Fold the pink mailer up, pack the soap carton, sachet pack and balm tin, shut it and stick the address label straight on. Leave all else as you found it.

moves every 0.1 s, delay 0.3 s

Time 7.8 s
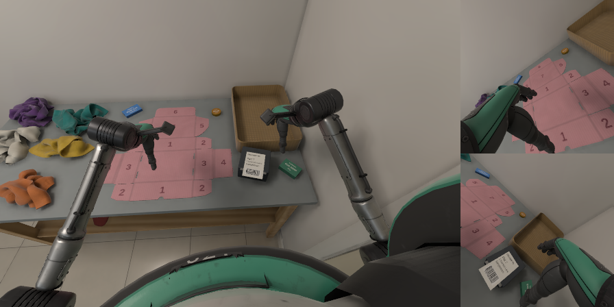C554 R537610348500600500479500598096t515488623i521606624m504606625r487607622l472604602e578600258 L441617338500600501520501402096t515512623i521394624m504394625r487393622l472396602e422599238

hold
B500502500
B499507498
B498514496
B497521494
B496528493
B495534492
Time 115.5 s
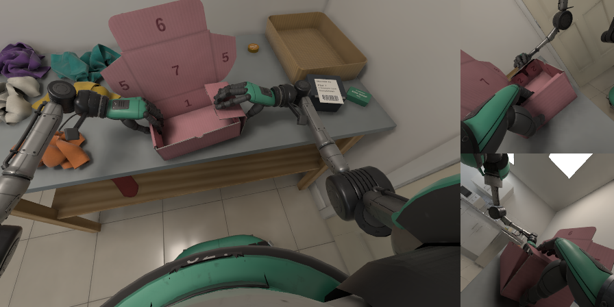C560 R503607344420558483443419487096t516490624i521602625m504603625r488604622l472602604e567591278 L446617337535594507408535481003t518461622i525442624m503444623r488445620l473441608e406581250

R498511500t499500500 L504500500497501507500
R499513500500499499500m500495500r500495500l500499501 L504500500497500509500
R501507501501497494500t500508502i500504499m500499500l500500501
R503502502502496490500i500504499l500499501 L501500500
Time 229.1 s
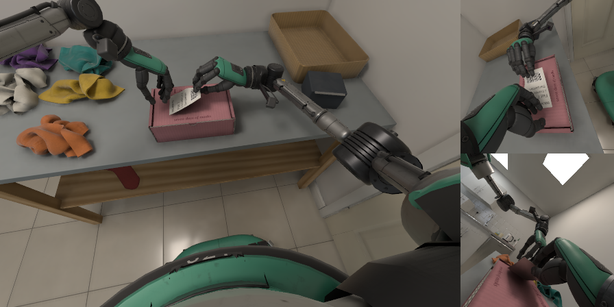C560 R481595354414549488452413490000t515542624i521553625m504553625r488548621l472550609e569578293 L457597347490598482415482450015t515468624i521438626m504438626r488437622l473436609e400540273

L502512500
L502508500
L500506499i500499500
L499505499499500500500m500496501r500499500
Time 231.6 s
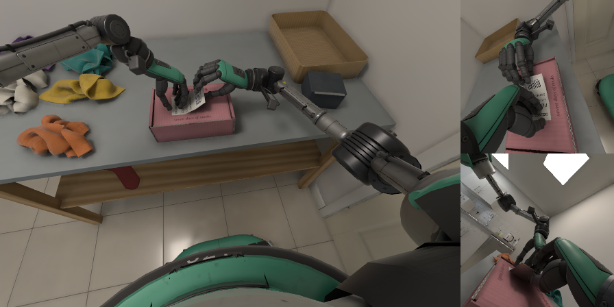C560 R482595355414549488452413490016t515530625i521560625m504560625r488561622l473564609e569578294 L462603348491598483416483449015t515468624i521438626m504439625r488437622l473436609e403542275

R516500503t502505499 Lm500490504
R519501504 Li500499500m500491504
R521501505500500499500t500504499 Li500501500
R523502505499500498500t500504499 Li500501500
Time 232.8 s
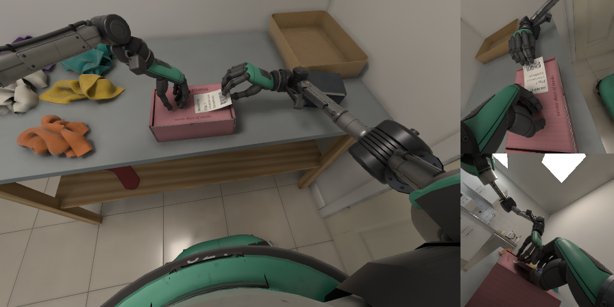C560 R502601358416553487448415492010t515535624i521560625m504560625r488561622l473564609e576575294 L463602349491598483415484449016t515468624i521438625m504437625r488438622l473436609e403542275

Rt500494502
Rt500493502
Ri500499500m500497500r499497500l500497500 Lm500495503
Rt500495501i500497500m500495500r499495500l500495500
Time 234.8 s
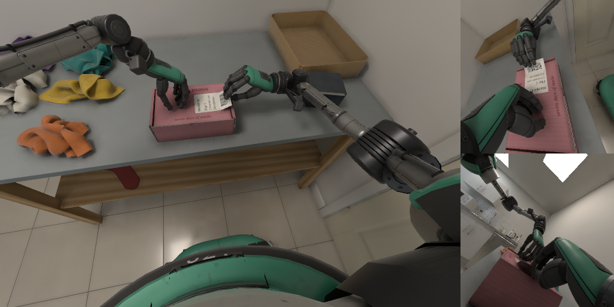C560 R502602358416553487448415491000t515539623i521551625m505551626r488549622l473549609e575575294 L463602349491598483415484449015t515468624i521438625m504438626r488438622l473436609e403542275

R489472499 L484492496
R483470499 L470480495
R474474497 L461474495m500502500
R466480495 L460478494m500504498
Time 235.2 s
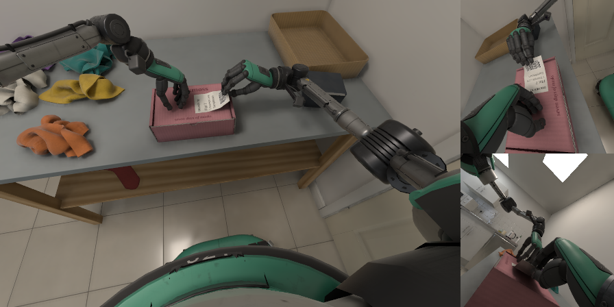C560 R499595357417553487447415491000t515539623i520551624m504551626r488547621l473549609e578575293 L460601348490598482415483450017t515468624i521438625m504435627r488438622l473436609e402541274

R461486494 L474488495e489492491
R461493494
R476497496 L499500500
R492500499
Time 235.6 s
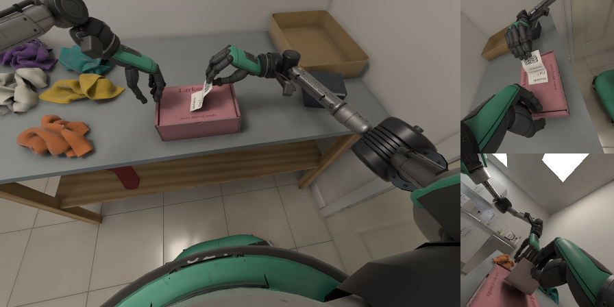C560 R485586355417554487447416491000t515539623i520552624m504549625r488547621l473549609e576574295 L446593346491598482415483449015t515468624i521438625m504437626r488438622l473436609e395538268

hold
L501500500500501500500
hold
hold
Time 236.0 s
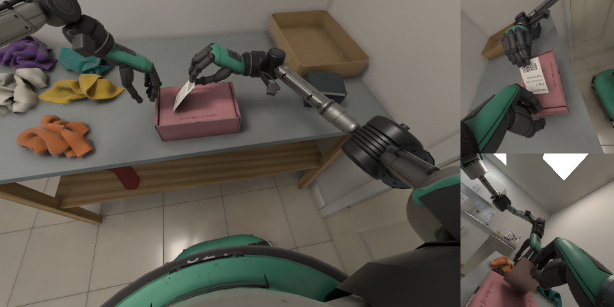C560 R479585354416553487447415492000t515539623i520552624m504549625r488547621l473549609e573574295 L445593345491598482415483450015t515468624i521438625m504438626r488438622l473436609e395537268

R501495500
R502492500
R502493500502496501500
R502497500504492501500
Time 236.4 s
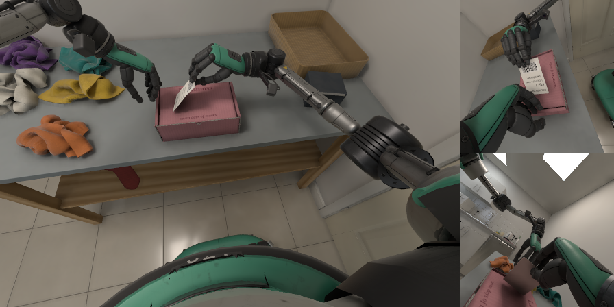C560 R479584354416553487447415492000t515539623i520552624m504549625r488547621l473549609e573574295 L445593345490598482415483450015t515468624i521438625m504438626r488438622l473436609e395538268

R501500501505490501500
R500501502505490500500
R500500501503494500500
hold
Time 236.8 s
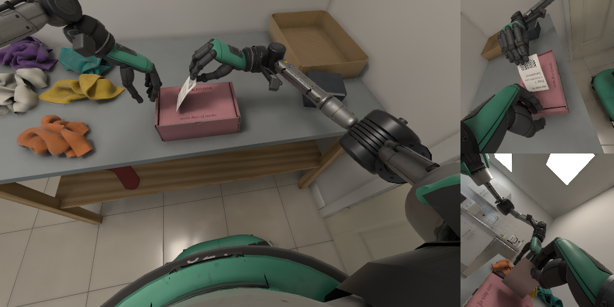C560 R480583355417553481450415482000t515539623i520552624m504549625r488547621l473549609e569572298 L445593346490598482415483450015t515468624i521438625m504438626r488438622l473436609e395538268

Rt500507498
hold
R500501500
R500507500501500500500
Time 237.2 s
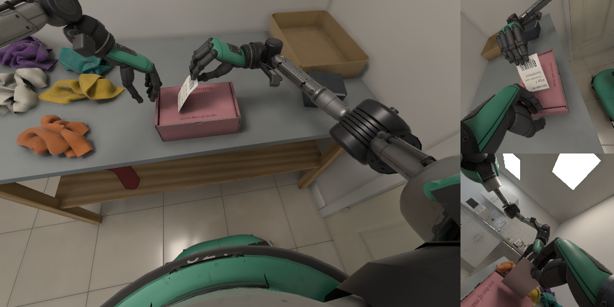C560 R480583355418553478451416477000t515540623i520552625m504550625r488547621l473549609e566570300 L445593346490598482415483450015t515468624i521438625m504438626r488438622l473436609e395538268

R502513501
R506515501
R510514501 L503500500
R511514502 L519505503500499500500
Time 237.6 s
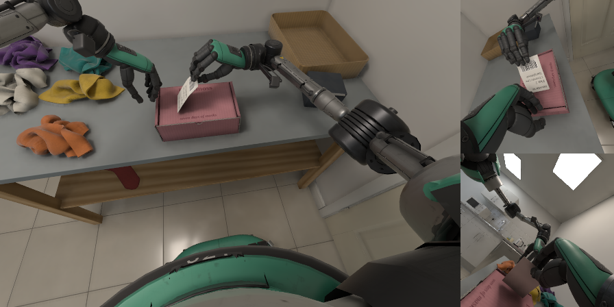C560 R480586355418554479451416477000t515540623i520553625m504550625r488547621l473549609e565570300 L445593346490598482415483450015t515468624i521438625m504438626r488438622l473436609e395538268

R510514502 L536510506
R509516501 L543512507
R508516501 L541513507500499500500
R504509500 L528513504
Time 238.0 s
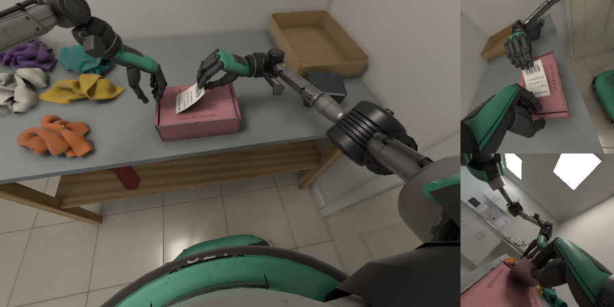C560 R485592356418553479451416477000t515540623i520553625m504550625r488547621l473549609e564570300 L453595347491598482415483450015t515468624i521438625m504438626r488438622l473436609e399539272

L514513502
L505513500e504502502
R500500500 L503513500
L502508500
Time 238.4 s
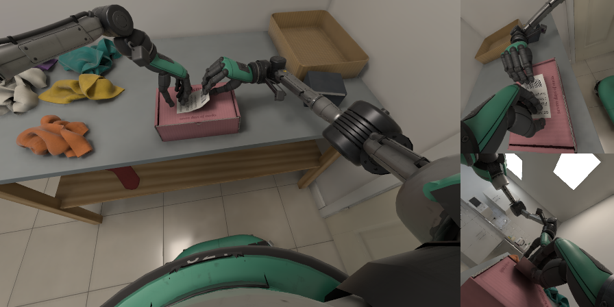C560 R486596356418553479451416477000t515540623i520553625m504550625r488547621l473549609e563570300 L466601349491598481416482449015t515468624i521438625m504438626r488438622l473436609e406542276

Lr499499500
Lm500496502r499498501
Li500497501m500495502r499497501
Lm499494503
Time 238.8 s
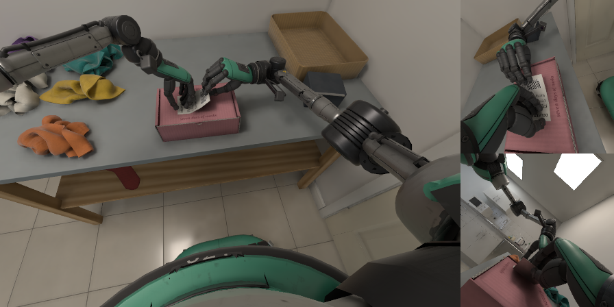C560 R487597356418554479451416477000t515540623i520552625m504550625r488547621l473549609e562570301 L467603350491598483416483449012t515468624i521440625m504442624r488440621l473436609e406542277

Li500496502m499493503r499496501
Li500495502m499492503
Lr500496501
Li500495501m500492503r500496501
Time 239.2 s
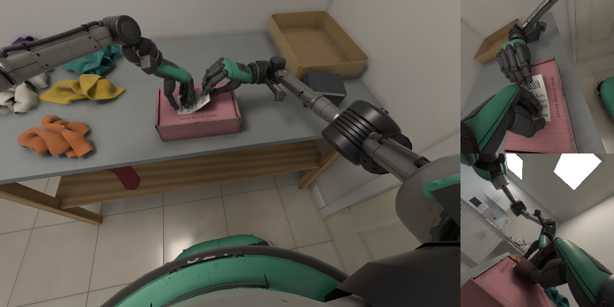C560 R487597356418554479451416477000t515540623i520552625m504550625r488547621l473549609e562570301 L467603350491598483416483449012t515468624i521440625m504442624r487439621l473436609e406542277

R500500502 Li500495501m500492504
Li500494501m500491504
Lr500497502
Lm500491504
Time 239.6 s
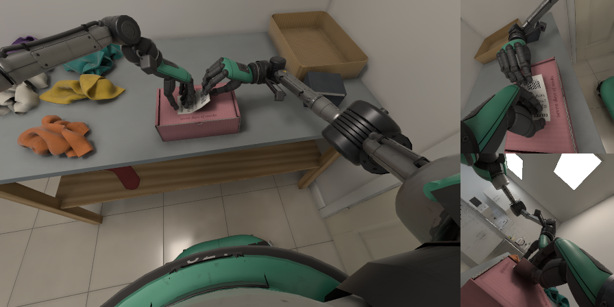C560 R487597356418554479451416477000t515540623i520552625m504550625r488547621l473549609e562570301 L467603350491598483416483448013t515468624i521440625m504440624r487438621l473436609e406542277

Lm500490504
Rt500504499i500498500m500498499
Rt499500500i500499500m500499500 Lm500490504
Rt500499500i500501500m500501500r500501500l500501500 Lm500489504
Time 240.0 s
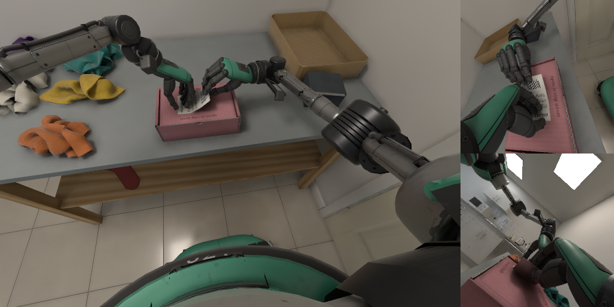C560 R487596357418554479451416477000t515540623i520553625m504550625r488547621l473549609e562570301 L467603350491598483416483448014t515468624i521438625m504440624r488438622l473436609e406542277

R500501501t500498500i500502500m500502500r500502500l500502500
Rt500498500i500503500m500503500r500503500l500503500 Lr500497501
Rt500497500i500504500m500503500r500504500l500504500
Rt500491500i500507500m500511500r500511500l500510500 Lm499488504
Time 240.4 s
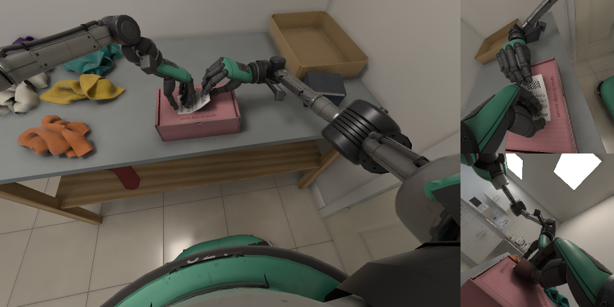C560 R487596357418554479451416477000t515539623i520553625m504551626r488548621l473550609e562570301 L467603350491598483416483448014t515468624i521438625m504440625r488438622l473436609e406542277

Rt500489501i500507501r500509500l499513500 Lm499488505
Rt499489501r500509500l500509500
Rt499492501r499506501l500506500 Li501497501
Ri501501500 Lm500487505
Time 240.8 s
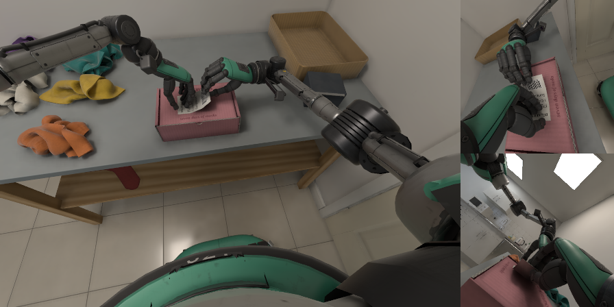C560 R487597357418554479451416477014t516531624i520560625m504560625r488557621l473559609e562570301 L467603350491598483416483448015t515468624i521437625m504439625r488437622l473436609e406542277

Rt498498500
Rt498500500
Rt498501500 Li500498501
Rt498502500 Lm499486505r499498500
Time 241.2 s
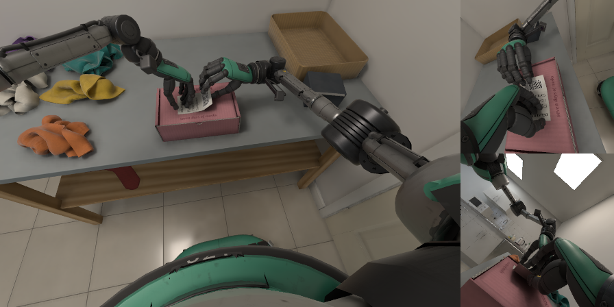C560 R487597356418554479451416477024t516524625i521562626m504563626r487563622l473565609e562570301 L467603350491598483416483448015t515468624i521437626m504439625r488437622l473436609e406542277

Rt498502500 Li500499501
R502501502t498502500
R503501502t498502500 Li500499500r500500501
R503501502 Lm499486505r500501500
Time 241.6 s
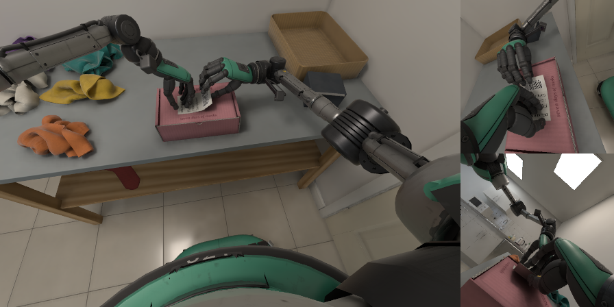C560 R487597356418554479451416477022t515526625i521563626m504563626r487563622l473565609e562570301 L467603350491598483416483448015t515468624i521437626m504439625r487436622l473436609e406542277

R503501502
R504500502t498501500 Lm499485505
R504500502t500502500
R503501501t501503500 Lm500485505r501501500
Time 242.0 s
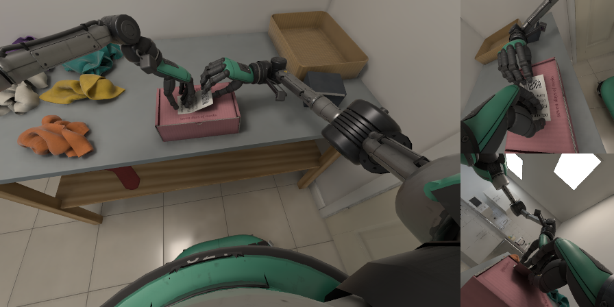C560 R488597357418554479451416477020t514528625i521563626m504563626r487563622l473565609e562570301 L467603350491598483416484448015t515468624i521437626m504439625r487436622l473436609e406542277

R502502501
R502502501 Li501500500m500484505
R502501501 L499507499
R503501502 Li500500499
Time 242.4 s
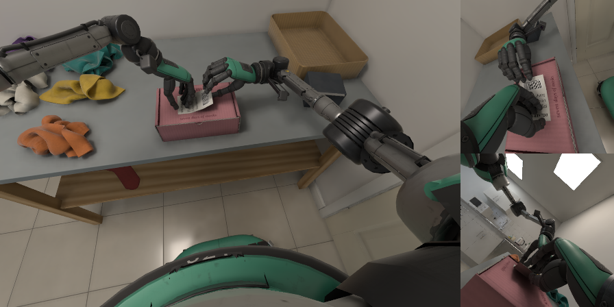C560 R489597357418554479451416477017t514530625i521563626m504563626r487563622l473565609e563570301 L467603350491598483416483448015t515468624i521437626m504439625r488437622l473436609e406542277

hold
R501501501 Li499500500
Lm499484505
Li500501500
